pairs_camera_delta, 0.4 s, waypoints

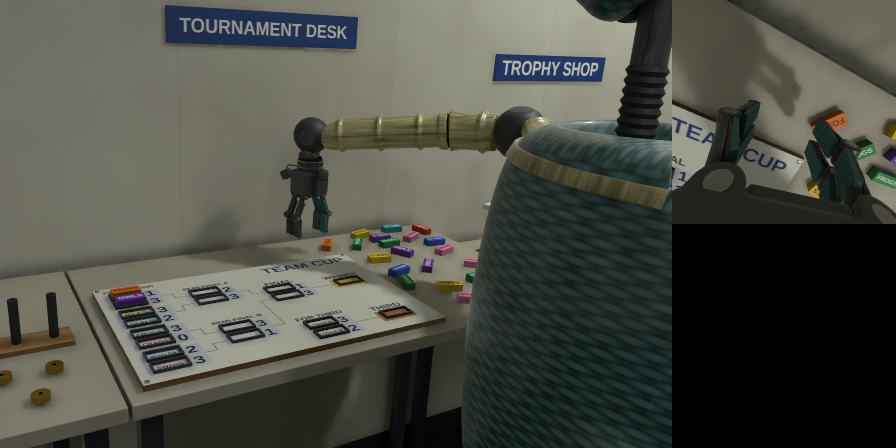R -72 8 1617, -6 96 29, 77 -14 63, 70. Base. Camera 545, 5 -95 -29

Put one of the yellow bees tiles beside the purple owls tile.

position x=+99 y=-25 z=+111 rotation rx=+0.8 ry=-3.1 rz=-1.1 | base forward=+0 left=+0 turn_left=+0.0
